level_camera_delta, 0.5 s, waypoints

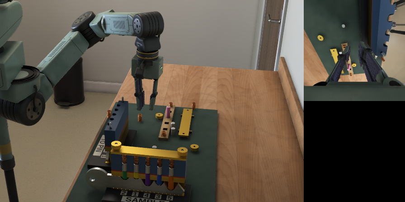R -7 595 1201, -1 100 0, -96 -1 27, 24. Base. Camera 744, 1 44 90, 100 -2 0

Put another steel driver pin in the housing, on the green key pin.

R587574580500485498500 B500500500
